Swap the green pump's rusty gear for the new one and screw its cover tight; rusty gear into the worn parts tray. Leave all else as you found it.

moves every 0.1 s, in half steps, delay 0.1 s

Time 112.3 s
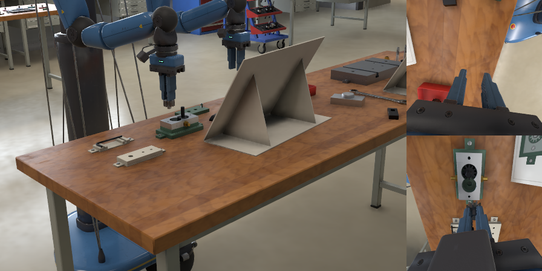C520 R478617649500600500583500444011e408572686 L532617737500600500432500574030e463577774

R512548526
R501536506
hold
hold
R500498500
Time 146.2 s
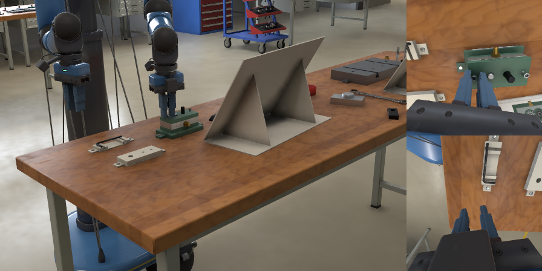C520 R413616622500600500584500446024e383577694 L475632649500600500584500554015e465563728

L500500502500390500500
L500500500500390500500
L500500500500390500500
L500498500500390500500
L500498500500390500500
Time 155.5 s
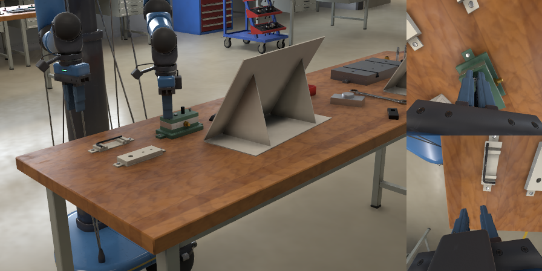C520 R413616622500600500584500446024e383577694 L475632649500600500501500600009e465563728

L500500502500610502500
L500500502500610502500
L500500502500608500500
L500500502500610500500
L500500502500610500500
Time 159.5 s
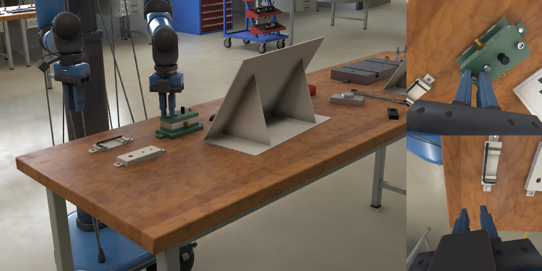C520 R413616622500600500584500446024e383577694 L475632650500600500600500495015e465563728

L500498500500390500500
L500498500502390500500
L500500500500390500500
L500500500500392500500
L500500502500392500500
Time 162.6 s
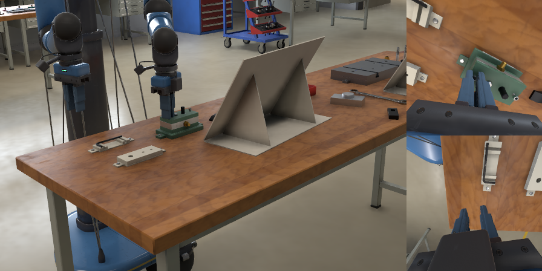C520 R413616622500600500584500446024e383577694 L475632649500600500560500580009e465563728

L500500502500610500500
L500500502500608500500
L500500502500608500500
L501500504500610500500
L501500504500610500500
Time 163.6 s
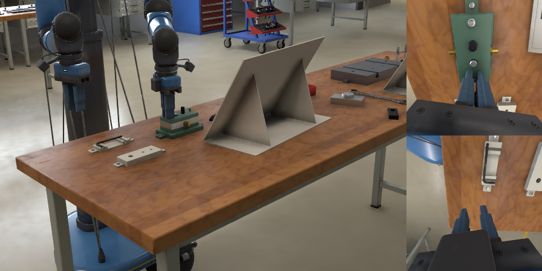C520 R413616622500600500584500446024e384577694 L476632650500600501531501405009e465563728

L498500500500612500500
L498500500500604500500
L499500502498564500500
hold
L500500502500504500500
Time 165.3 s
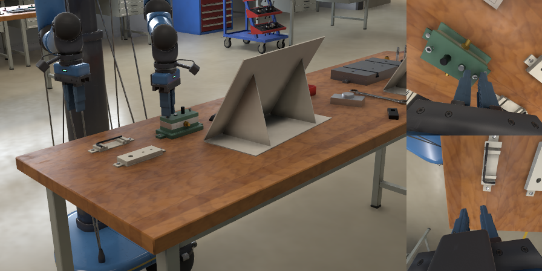C520 R413616622500600500584500446024e383577694 L476627650500600500463500407016e465564729

L506478507502444500500
L508492508502424500500
L510498508500414500500
L511498510500410500500
L511498510500408500500
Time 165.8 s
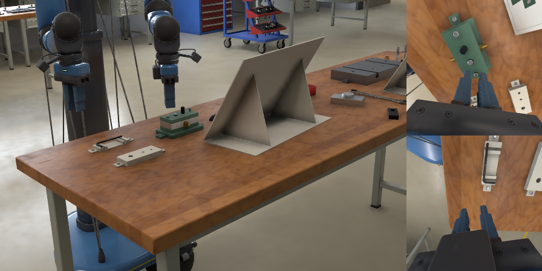C520 R413616622500600500584500446024e383577694 L478624652500600500532500405016e465565731

L511500510500408500500
L511500510500408500500
L510498508500408500500
L510500508500408500500
L509500510500408500500
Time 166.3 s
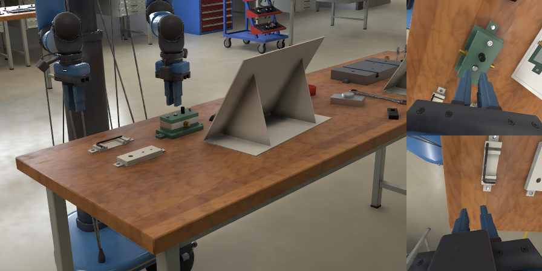C520 R413616622500600500584500446024e383577694 L481624654500600500593500464016e466566733

L509500510500408500500
L511498510500408500500
L511498510500408500500
L511500510500408500500
L511500510500408500500
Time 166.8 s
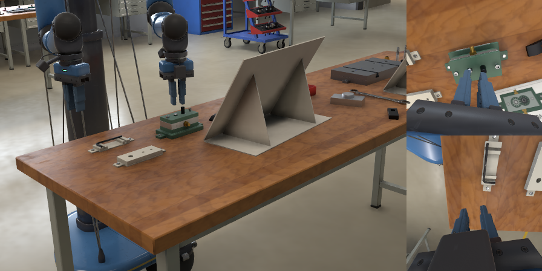C520 R413616622500600500584500446024e383577694 L483624657500600500591500542016e467567735

L511500510500408500500
L511500510500408500500
L511498510500408500500
L510498508500408500500
L510500508500410500500
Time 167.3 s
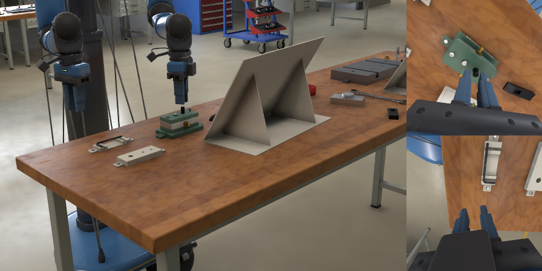C520 R413616622500600500584500446024e383577694 L486623659500600500526500597016e467568737

L511500510500410500500
L511498510500408500500
L509500510500408500500
L509500510500408500500
L511498510500408500500
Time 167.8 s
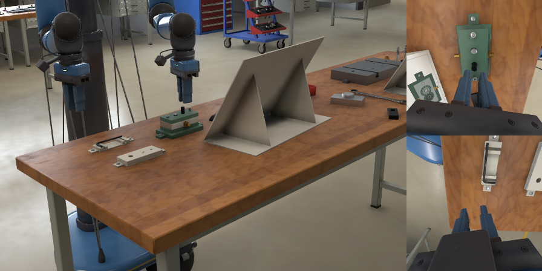C520 R413616622500600500584500446024e383577694 L489624662500600500436500577016e468569739

L511498510500408500500
L511500510500408500500
L510500508500408500500
L510498508500414500500
L506498507500448500500
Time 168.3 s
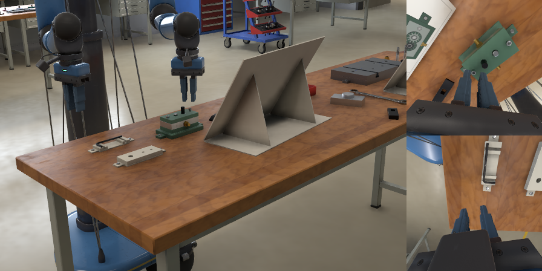C520 R413616622500600500584500446024e383577694 L492623664500600500400500509016e469570741

L500500502500482500500
hold
L500500500
L500502500
L498520500
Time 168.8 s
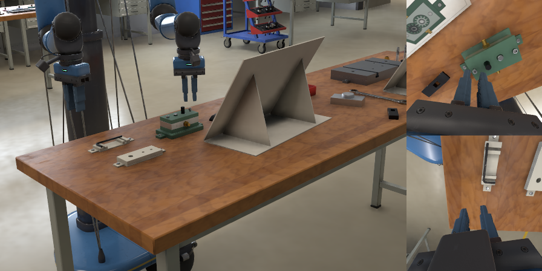C520 R413616622500600500584500446024e383577694 L492623665500600500400500493016e469570741

L498536500
L498536500
L500524500
L500512500
hold
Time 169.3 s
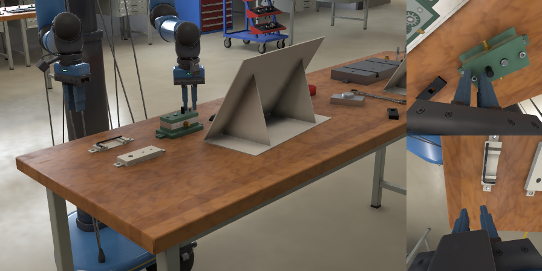C520 R413616622500600500584500446024e383577694 L492631665500600500400500493016e469570741

hold
L500498500500500500484
hold
hold
hold
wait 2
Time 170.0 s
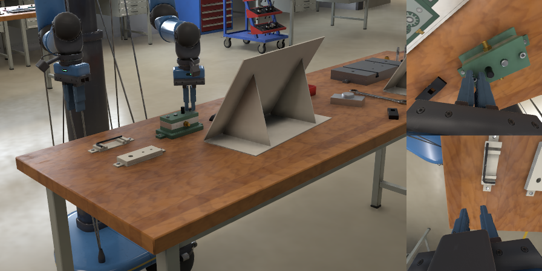C520 R413616622500600500584500446024e383577694 L492631665500600500400500493009e469570741

hold
hold
L500500500500546500500
L500500500500592500500
L500502500500608500500
L500500500500610500500
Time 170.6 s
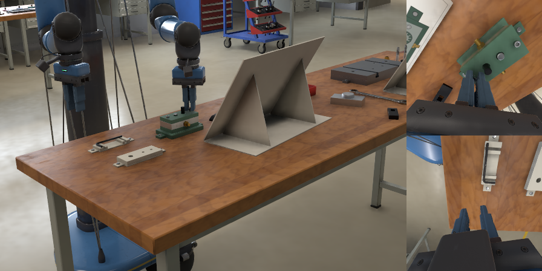C520 R413616622500600500584500446024e383577694 L492631665500600500404500527009e469570741

L500500500500610500500
L500502500500610500500
L502500500498610500500
L502500500498610500500
L502500500500608500500
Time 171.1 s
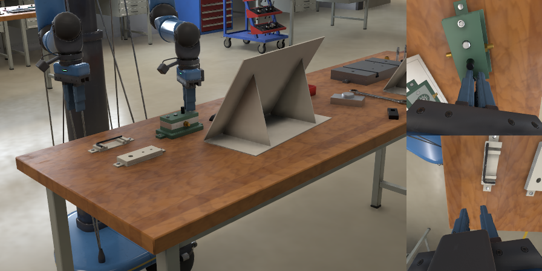C520 R413616622500600500584500446024e383577694 L492631665500600500476500597009e469570741

L502500500500608500500
L502502500500610500500
L501502498500610500500
L501500498498610500500
L501500498498610500500
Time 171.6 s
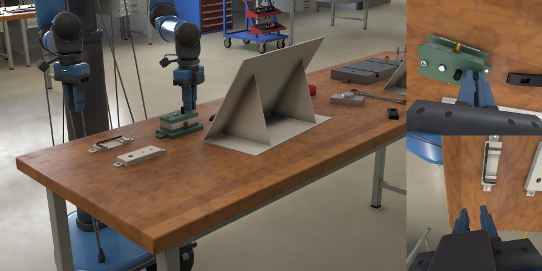C520 R413616623500600500584500446024e383577694 L492631665500600500578500562009e469570741

L500500498500610500500
L500500498500610500500
L500500498498610500500
L500500498498610500500
L500500498498608500500
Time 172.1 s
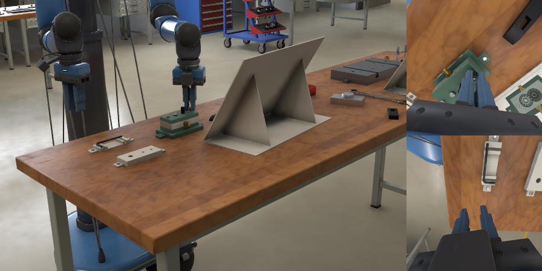C520 R413616622500600500584500446024e384577694 L492631665500600500593501463009e469570741

L500500498500608500500
L500500498500610500500
L500500498498610500500
L498500499498610500500
L498500499500610500500
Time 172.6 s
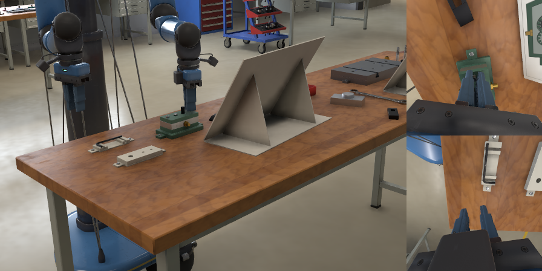C520 R413616622500600500584500446024e383577694 L492631665500600501526501403009e469570741

L498500500500610500500
L498500500499610502500
L498500500500610502500
L498500500500602500510
L500500500500562500506
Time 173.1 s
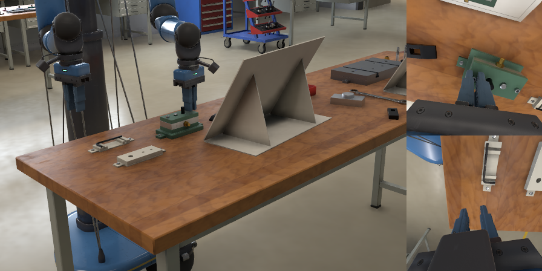C520 R413616622500600500584500446024e383577694 L492631665500600501429501429009e469570741

L500500500500522500500
hold
hold
hold
L500500500500492500500
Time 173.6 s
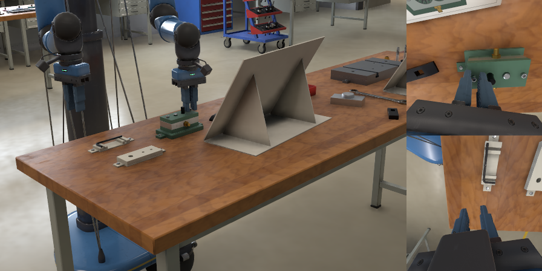C520 R413616622500600500584500446024e383577694 L492631664501600501412501452015e469570741

L500500502500454500500
L500500500500412500500
L498500500500394500500
L498498500500392500500
L500498500500390500500
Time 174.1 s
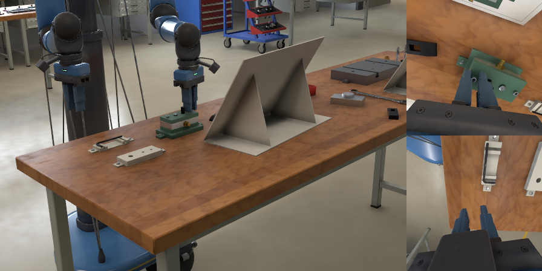C520 R413616622500600500584500446024e383577694 L492631665500600501460501408015e469570741

L500500500500390500500
L500500500500390500500
L500500502500390500500
L500500500500390500500
L500500500500390500500
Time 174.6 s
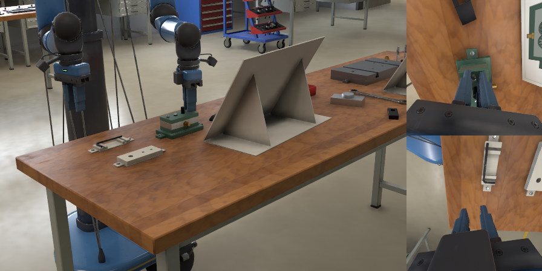C520 R413616622500600500584500446024e383577694 L492631665500600500551500414015e469570741

L500498500502390500500
L498500500502392500500
L498500500500392500500
L500500500500390500500
L500498500500390500500
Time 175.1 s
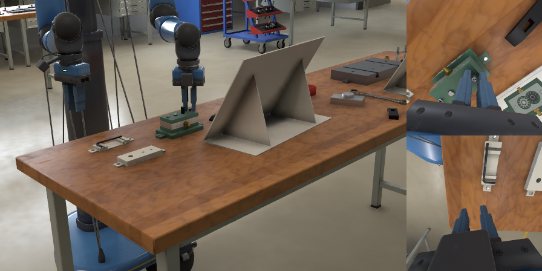C520 R413616622500600500584500446024e383577694 L492631665500600500599500510015e469570741

L500498500500390500500
L500500502500390500500
L500500502500390500500
L500500500500390500500
L500500500500392500500
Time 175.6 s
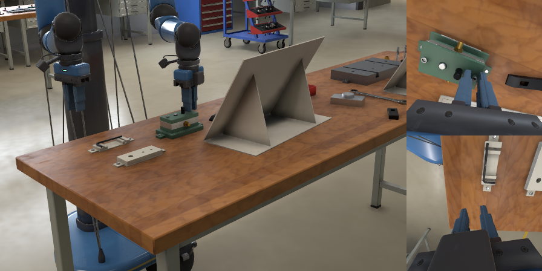C520 R413616622500600500584500446024e383577694 L492631665500600500540500591015e469570741

L500500500500392500500
L500500500500390500500
L500500500500390500500
L500498500500390500500
L500498500500390500500
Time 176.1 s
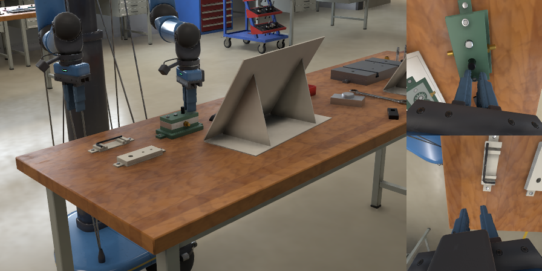C520 R413616622500600500584500446024e383577694 L492631665500600500442500581015e469570741

L500500500500390500485
L500500500500390500500
L500498500500398500500
L500498502500438500500
L500498500500478500500
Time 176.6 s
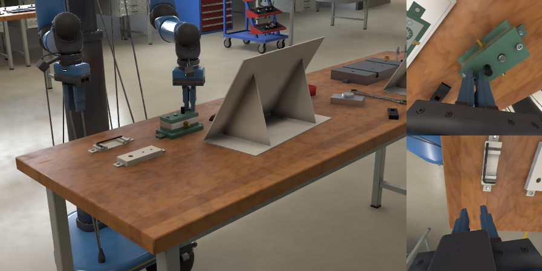C520 R413616622500600500584500446024e383577694 L492631665500600500400500503009e469570741

hold
hold
hold
hold
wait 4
L500496500500546500500
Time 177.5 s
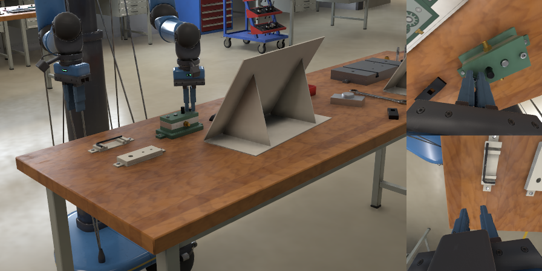C520 R413616622500600500584500446024e383577694 L492631665500600500400500493008e469570741

L500498500500592500500
L500498500500608500500
L500496500500610500500
L500498500500610500500
L500498500498610500500
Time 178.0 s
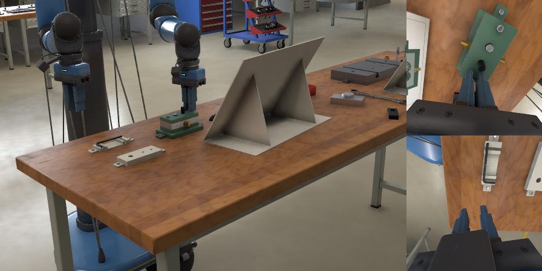C520 R413616622500600500584500446024e383577694 L492631665500600500423500564008e469570741

L500496500498610500500
L500496500500610500500
L502496500500610500500
L502498500500610500500
L501498498500610500500
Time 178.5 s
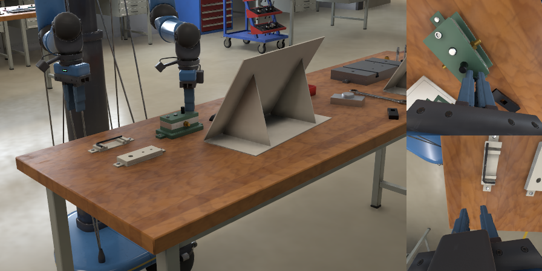C520 R413616622500600500584500446024e383577694 L492631665500600500517500599008e469570741

L501498498498610500500
L500498498498608500500
L500498498498608500500
L500498498498610500500
L500498498498610500500
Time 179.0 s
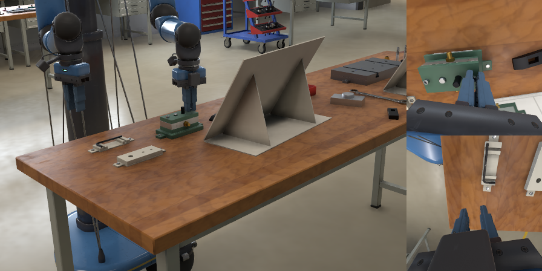C520 R413616622500600500584500446024e384577694 L492631665499600500593501535008e469570741

L500498498498610500500
L500496498500610500500
L500496498500610500500
L500498498498610500500
L500498498498608500500
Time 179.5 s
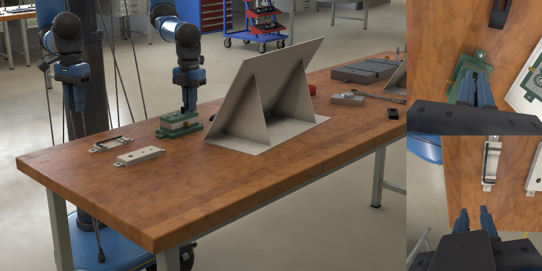C520 R413616622500600500584500446024e383577694 L492632665500600501577501437008e469570741

L498498499498608500500
L498498499498610500500
L498498499498610500500
L498498499500610500500
L498498500500610500500
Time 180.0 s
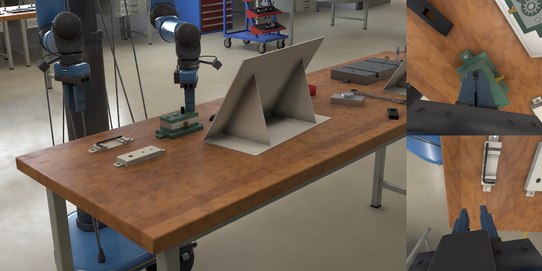C520 R413616622500600500584500446024e383577694 L492632665500600501485501401008e469570741

L498498500498610500500
L498496500499602502510
L498496500500564502506
L498496500500522500500
hold
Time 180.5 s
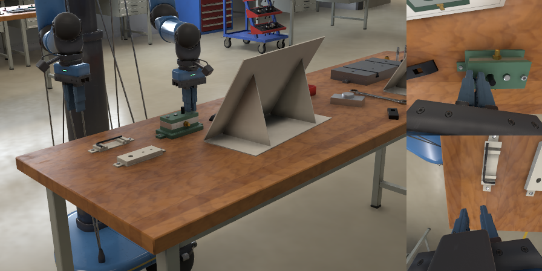C520 R413616622500600500584500446024e383577694 L492632665500600501412500452008e469570741

hold
hold
L500502502500492500500
L502502501500454500500
L502500500500412500500
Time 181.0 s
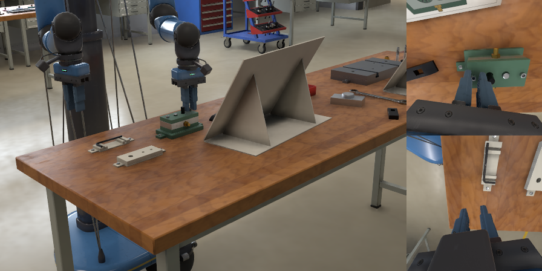C520 R413616622500600500584500446024e383577694 L492631665500600500416500446014e469570741

L500500500500394500500
L498500500500390500500
L498498500500390500500
L500498500500392500500
L500500500500390500500
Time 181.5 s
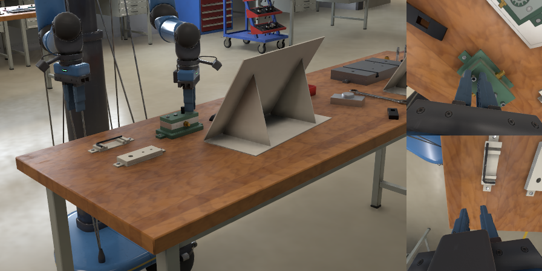C520 R413616622500600500584500446024e383577694 L492631665500600500490500400014e469570741

L500500500500390500500
L500500500500390502500
L500500502500390502500
L500498502502392500500
L498498500502392500500
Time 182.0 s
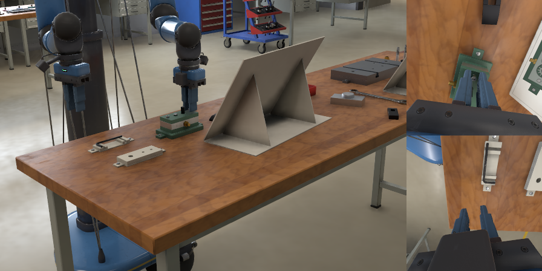C520 R413616622500600500584500446024e383577694 L492631665499600500587500451014e469570741

L498500499500390500500
L500500500500390500500
L500500500500390500500
L500500500500390500500
L500500500500390500500
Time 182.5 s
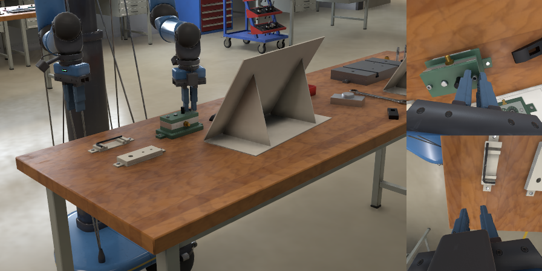C520 R413616622500600500584500446024e383577694 L492631664500600500591500541014e469570741

L500498502500392500500
L500498500500392500500
L500500500500390500500
L500500500500390500500
L500500502500390500500
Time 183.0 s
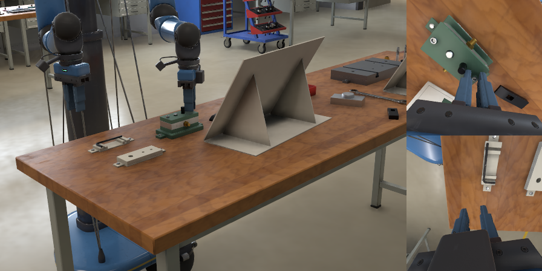C520 R413616622500600500584500446024e383577694 L492631664500600499500501600014e469570741

L500500500500390500500
L500500500500390500500
L500498500500392500500
L500498500500390500486
L500500500500390500500
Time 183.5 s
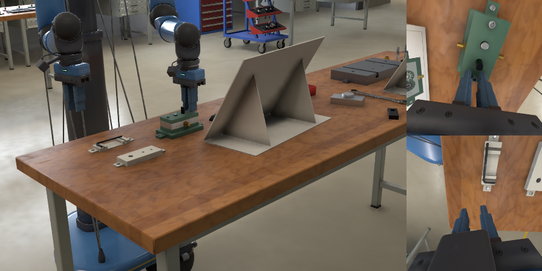C520 R413616622500600500584500446024e383577694 L492631665500600500420500559014e469570741

L500500500500398500500
L500498500500436500500
hold
hold
L500500502500500500500
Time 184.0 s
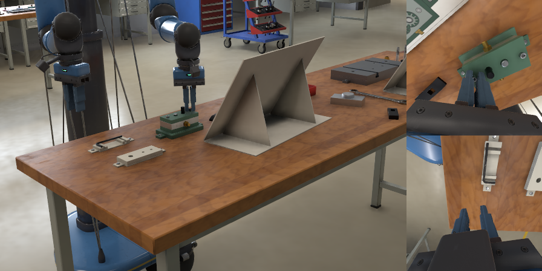C520 R413616622500600500584500446024e383577694 L492631664500600500400500493009e469570741

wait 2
L500500500500546500500
L500500500500592500500
L500500500500608500500
L500500500500610500500
L500500500500610500500
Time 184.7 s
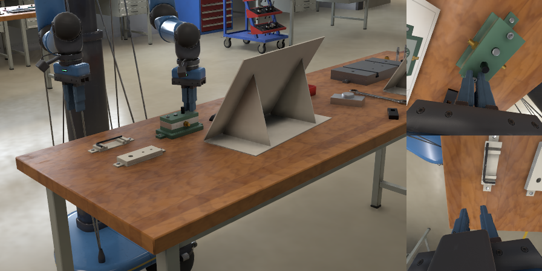C520 R413616622500600500584500446024e383577694 L492631664500600500417500555009e469570741

L500500500500610500500
L502500500500610500500
L502500500500610500500
L502500500500608500500
L502500500500608500500
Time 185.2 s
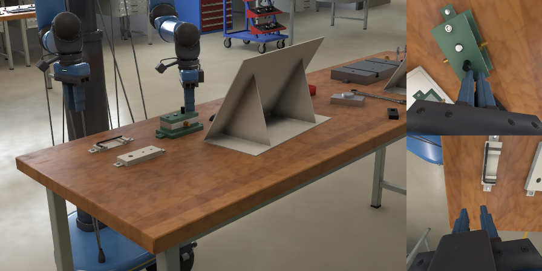C520 R413616623500600500584500446024e383577694 L491631665500600500506500600009e469570741

L502500500500610500500
L501500498500610500500
L501500498498610500500
L501500498498610500500
L501500498500610500500
